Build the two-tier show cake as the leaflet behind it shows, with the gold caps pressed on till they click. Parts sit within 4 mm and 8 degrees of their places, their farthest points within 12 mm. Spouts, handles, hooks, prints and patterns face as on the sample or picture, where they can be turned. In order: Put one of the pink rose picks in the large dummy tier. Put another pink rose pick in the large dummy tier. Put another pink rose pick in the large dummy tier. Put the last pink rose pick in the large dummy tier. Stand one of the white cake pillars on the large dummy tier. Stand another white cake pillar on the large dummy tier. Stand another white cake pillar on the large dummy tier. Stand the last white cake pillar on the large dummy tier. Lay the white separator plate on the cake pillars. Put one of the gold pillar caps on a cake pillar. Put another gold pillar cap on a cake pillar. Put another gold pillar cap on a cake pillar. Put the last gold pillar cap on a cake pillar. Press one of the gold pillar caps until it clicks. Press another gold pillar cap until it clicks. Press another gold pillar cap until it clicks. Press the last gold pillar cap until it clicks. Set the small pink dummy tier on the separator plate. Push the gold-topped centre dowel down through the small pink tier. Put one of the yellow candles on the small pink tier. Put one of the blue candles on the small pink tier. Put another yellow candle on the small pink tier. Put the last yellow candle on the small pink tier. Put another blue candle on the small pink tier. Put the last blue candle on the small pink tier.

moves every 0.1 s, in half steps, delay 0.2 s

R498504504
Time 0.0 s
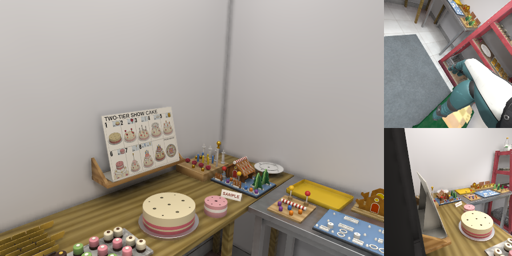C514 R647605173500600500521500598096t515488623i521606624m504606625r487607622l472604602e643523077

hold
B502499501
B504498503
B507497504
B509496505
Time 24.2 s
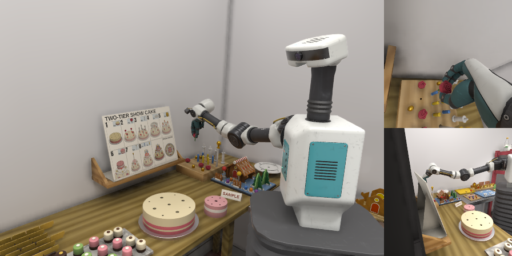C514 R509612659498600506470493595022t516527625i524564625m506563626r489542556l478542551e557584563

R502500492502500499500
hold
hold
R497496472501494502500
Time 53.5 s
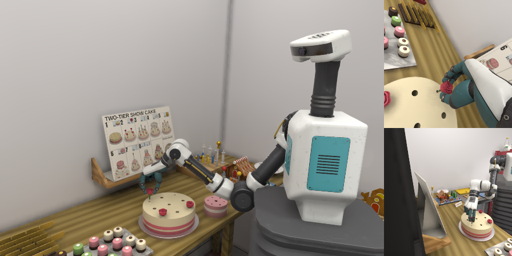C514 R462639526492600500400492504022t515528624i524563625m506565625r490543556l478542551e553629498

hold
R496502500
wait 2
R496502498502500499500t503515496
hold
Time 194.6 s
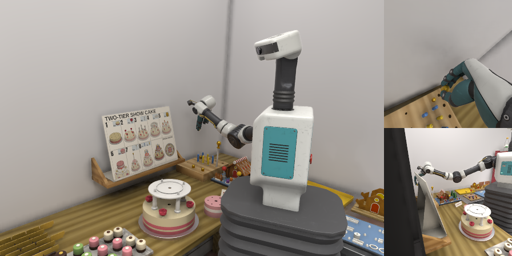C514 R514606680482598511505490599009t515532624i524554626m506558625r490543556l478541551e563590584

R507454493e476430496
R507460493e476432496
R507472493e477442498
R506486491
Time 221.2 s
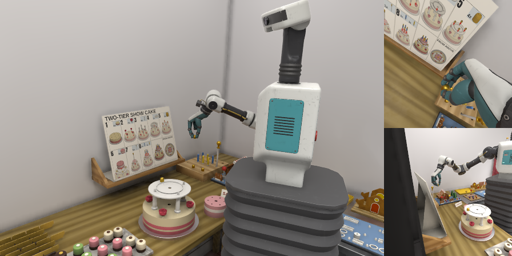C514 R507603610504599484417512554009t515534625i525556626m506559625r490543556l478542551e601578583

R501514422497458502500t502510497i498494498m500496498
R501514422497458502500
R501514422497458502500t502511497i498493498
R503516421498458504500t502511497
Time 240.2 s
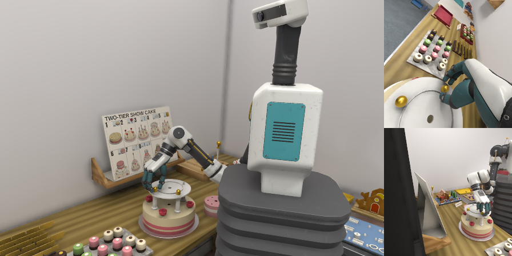C514 R469627512498600497422497437032t515523624i524571625m506570625r490541563l479538557e551618501

R505442551498532497500l500500501
R512460580500538496500r500500502l500500501
R516484596500542496500
R521506602500542496500l500501501
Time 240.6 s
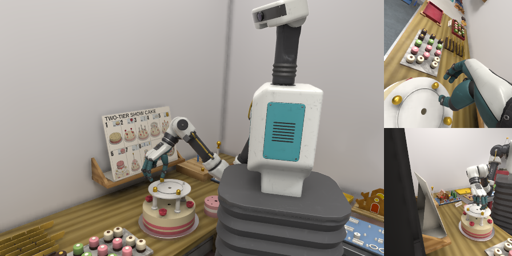C514 R470617521499600497412498452037t515521624i524573625m506573625r490540565l479538559e551616513

R523516603498544497500
R524522600500544496500
R526526596500544496500
R526530596502542496500
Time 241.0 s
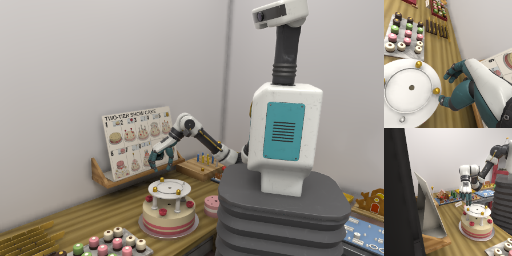C514 R474618541501600496402500478038t515520624i524573625m506573625r490541566l478539560e566609538

R530532599502542496500
R532530598502542496500
R535532596502544496500
R537532595503544498500
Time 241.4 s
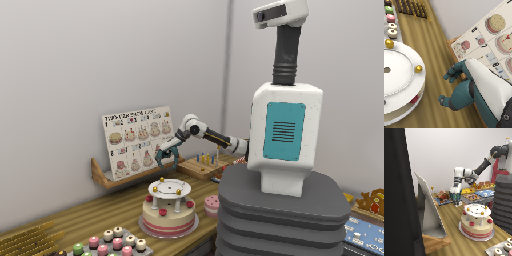C514 R479624560503600495400503506038t515520624i524573625m506573625r490541566l478539560e580597553

R539532594503544498500
R542532591503544498500
R544532590503544498500
R547530588506544499500
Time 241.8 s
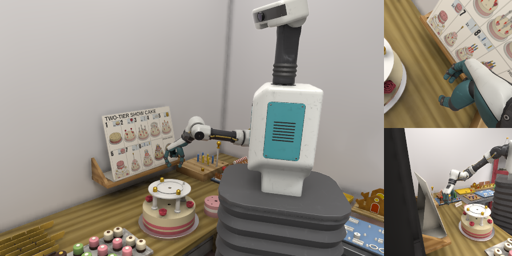C514 R485629577503600496405504530038t515520624i524573625m506573625r490541566l478539560e587587560

R550528589506544499500
R554528589506544499500
R556528588504544500500
R558526586504544500500
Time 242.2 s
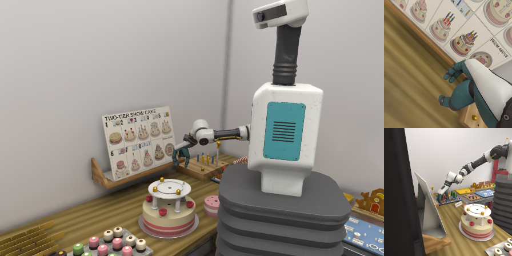C514 R494636596503600498419504559038t515520624i524573625m506573625r490541566l478539560e593576566

R559524584506544501500
R562524582506544501500
R563524579506542501500
R567522579506544501500
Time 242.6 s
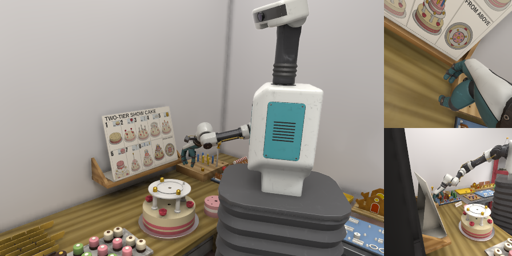C514 R503641613502600499439502579038t515520624i524573625m506573625r490541566l478539560e595573567

R568522576507544503500
R570522572505544504500
R569522563505540504500
R556526545504530502500
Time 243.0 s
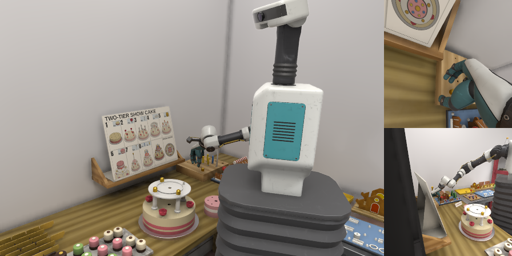C514 R513646627501600501460499592038t515520624i524573625m506573625r490541566l478539560e595574567

R539528525504520502500
R521518508503510501500
R511504498
hold
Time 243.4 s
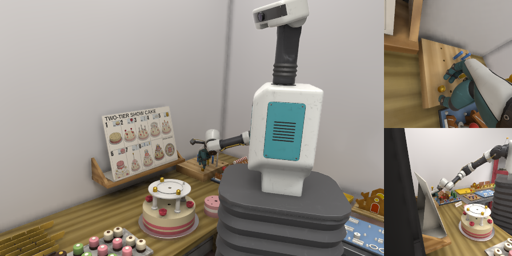C514 R521652636499600503478497598038t515520624i524573625m506573625r490541566l478539560e594580564

hold
R508510498t500505500i500495500m500496500
R506524499
R505528497t500505500i500495500m500496500
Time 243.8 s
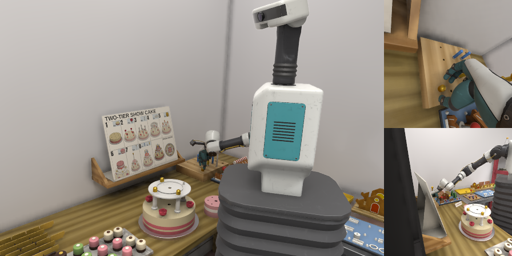C514 R521652636500600503478497598038t515520624i524573625m506573625r490541566l478539560e594581563

R504518495t500504500i500495500m500496500
R507508496t500504500i500495500m500496500
Rt500504500i500495500m500496500
Rt500505500i500495500m500496500
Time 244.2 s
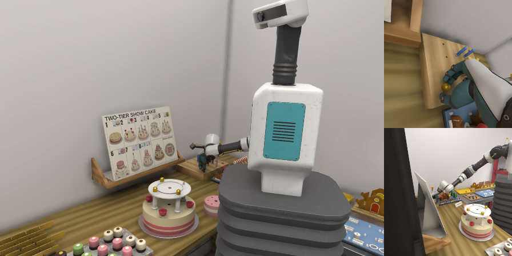C514 R521657636500600503478497598026t515526624i524566625m506568625r490541566l478539560e591586560

Rt500505500i500495500m500496500
Rt500506500i500495500m500496500
Rt500506500i500495500m500496500
Rt500507499i500495500m500496500
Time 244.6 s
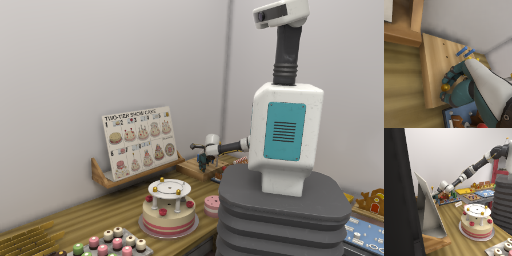C514 R521657636500600503478497598018t515529625i524560625m506563625r490541566l478539560e591587560

Rt500507499i500494500m500496500
Rt500503499i500494500m500495500
R504492495502498499500t501506498i499498499m500499499
R499476491503492498500t501511497i498497498m500498498r500500498l501500498
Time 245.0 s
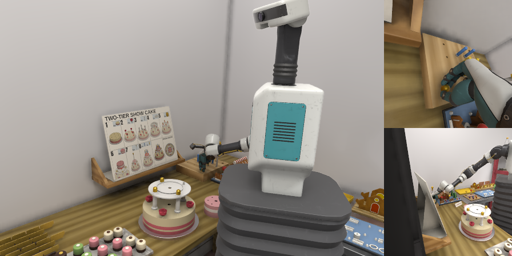C514 R521657636499600503478497598010t515532625i525555626m506559626r490541566l478539560e591587560

R487462475505480497500t502515495i498496497m500496497r500500497
R471456457506470494500t502513496l501500497
R461462440505462492500i498493498r500500497
R455468434504460491500t501510497r500500497l500500497
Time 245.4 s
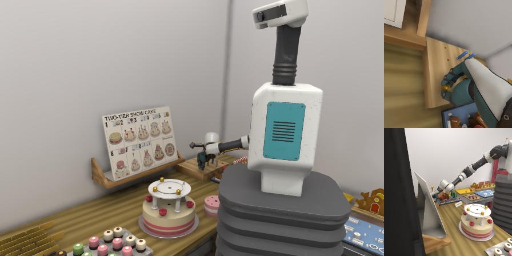C514 R518653633501600505467496594008t515534624i524556626m506559625r490540564l479539558e594582562

R455474431502458492500i498493497
R457476430500458493500r499500497l500500498
R462478430501458494500t502511497l500501498
R465478428501458494500i499494498r500500497l500501498
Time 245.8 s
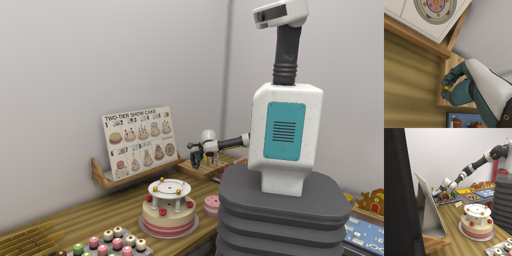C514 R509648620505600508443497582009t514534624i524556625m506559625r490540561l479539555e595581563

R468478428499458494500
R469478427499458494500r500501498l500501498
R472478428497458495500
R474480427497458495500
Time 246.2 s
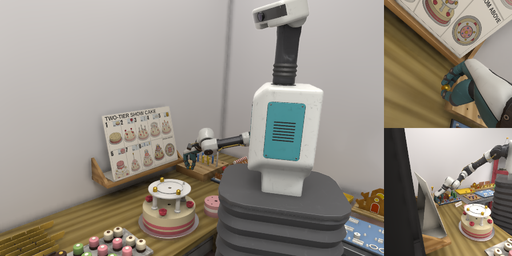C514 R501644608507599509423499564009t515534624i524556625m506559625r490540558l479541552e595580563

R477478428497458495500r500501499l500501499
R477478428497458495500
R479478428497458495500
R482478429495458496500r499501499
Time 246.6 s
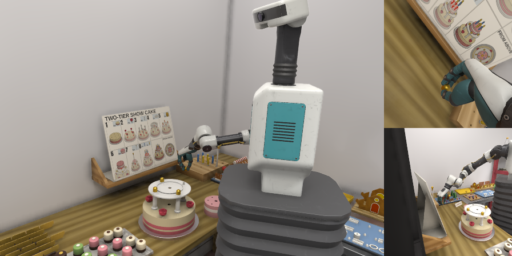C514 R496640594507599510408503540009t515534624i524556625m506559625r490542557l478542551e595579564

R485476430493458497500
R485476430493458497500
R488476430494458499500
R489478429494456499500
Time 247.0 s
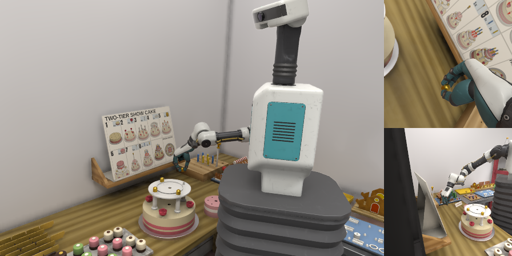C514 R492636582507599509401506514009t515534624i524556625m506559625r489542556l478542551e594578565

R492476430494456499500
R493476431493458497500
R496476432494458499500
R499476433494458499500
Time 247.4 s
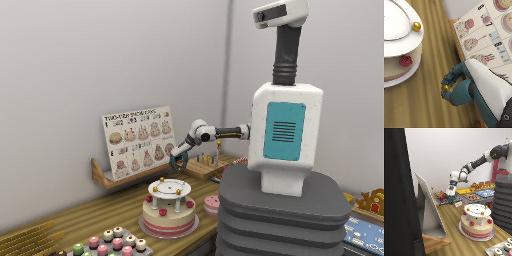C514 R490632571506600507401507489009t515534624i524556625m506559625r489542556l478542551e592578566

R500476432494458499500
R501476433493458500500
R504476434494458501500
R507476435494458501500
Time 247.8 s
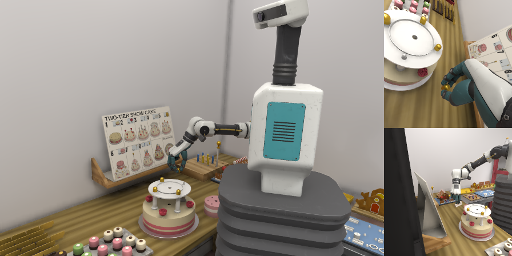C514 R489627557505600505409507459009t515534624i524556626m506559625r489542556l478542551e589579566

R510476435494458501500
R510478435494458501500
R513478438494458501500
R516480438495458503500
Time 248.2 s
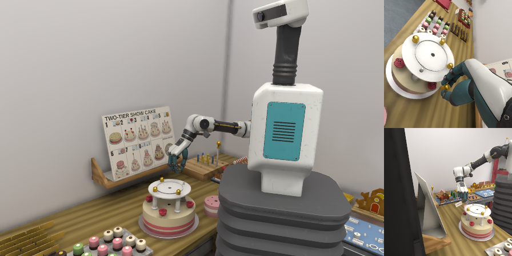C514 R491622546502600502424503435009t515534624i524556626m506559625r489542556l478542551e586580566

R520482441495458503500
R525488442495458503500
R525498452495464503500
R520512467497474502500
